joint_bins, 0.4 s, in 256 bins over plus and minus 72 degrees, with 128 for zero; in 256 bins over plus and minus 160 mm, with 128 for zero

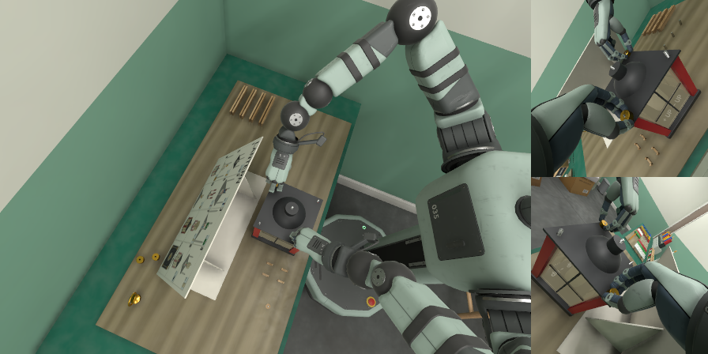R joints 133 32 25 105 -1 -27 -81, 494 -124 190, 2 7 -100, 27 96 7, 11, tips 20 26 104, 20 49 104, 4 50 104, -8 36 47. L joints 138 18 43 133 26 22 -22, 421 34 191, 6 -4 -100, -83 56 -7, 13, tips 13 -25 104, 19 -52 105, 4 -50 105, -9 -36 46. Torso joints 726. Base. Camera 572 147 880, -6 -38 -92, -100 -5 8

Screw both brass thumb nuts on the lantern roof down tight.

128 128 128 128 128 128 128 2 126 130 126 128 128 128 127 126 127 128 128 128 127 132 127 127 123 126 115 0 128 128 128 128 128 128 128 128 128 128 128 128 128 128 128 128
